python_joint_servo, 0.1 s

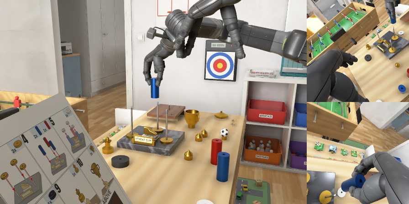R joints 118 58 -100 101 64 -96 91, 549 -371 946, -1 0 -100, 62 -78 -1, 20, tips 15 28 124, 24 61 125, 7 65 125, -10 42 56, -22 41 51. L joints 114 33 -68 107 92 -82 46, 449 25 1080, -9 -11 -99, -82 58 1, 96, tips 15 12 123, 21 -106 124, 4 -106 125, -13 -107 122, -28 -104 102. Torso joints 189. Base. Camera 596 604 1125, -4 -97 -25, -100 5 0
right.servo_j([2.053, 1.006, -1.749, 1.764, 1.119, -1.672, 1.592])
right.gripper.move(0.020)
right.move_thumb(0.015, 0.028, 0.124)
right.move_index(0.024, 0.061, 0.125)
right.move_middle(0.007, 0.065, 0.125)
right.move_ring(-0.010, 0.042, 0.056)
right.move_little(-0.022, 0.041, 0.051)
left.servo_j([1.992, 0.581, -1.191, 1.867, 1.606, -1.437, 0.794])
left.gripper.move(0.096)
left.move_thumb(0.015, 0.012, 0.123)
left.move_index(0.021, -0.106, 0.124)
left.move_middle(0.004, -0.106, 0.125)
left.move_ring(-0.013, -0.107, 0.122)
left.move_little(-0.028, -0.104, 0.102)
torso.move(0.189)
base.move(0.000, 0.000, 0.000)

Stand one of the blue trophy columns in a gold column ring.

right.servo_j([2.060, 0.825, -1.767, 1.594, 1.151, -1.648, 1.604])
right.gripper.move(0.005)
right.move_thumb(0.017, 0.054, 0.114)
right.move_index(0.021, 0.048, 0.120)
right.move_middle(0.006, 0.051, 0.119)
right.move_ring(-0.011, 0.042, 0.056)
right.move_little(-0.021, 0.041, 0.051)
left.servo_j([1.997, 0.581, -1.191, 1.867, 1.610, -1.438, 0.795])
torso.move(0.188)
